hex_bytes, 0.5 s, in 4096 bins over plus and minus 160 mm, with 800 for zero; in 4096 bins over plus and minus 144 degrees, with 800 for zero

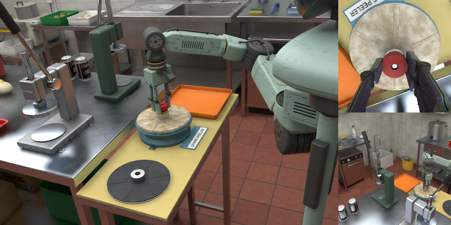R -80 549 1072, 0 100 0, -79 0 -61, 40. Camera 670, -5 48 88, 100 10 0

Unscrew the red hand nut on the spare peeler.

7FB8017FC7FE7FE4AEC40
